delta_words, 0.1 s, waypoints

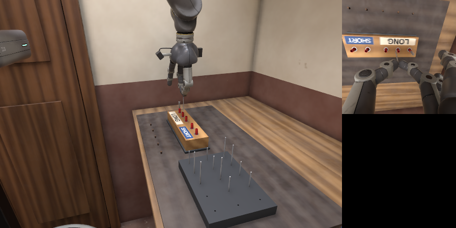R 40 220 746, -3 99 12, -25 -12 96, 0, tips 0 -13 176, 30 95 176, 0 9 178, -30 100 174. Camera 397, -1 40 92, 100 3 0

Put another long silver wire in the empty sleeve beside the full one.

R left 2 down 2 away 9 tipaway 0 open 1t500507497i500500500m500489495r500500500
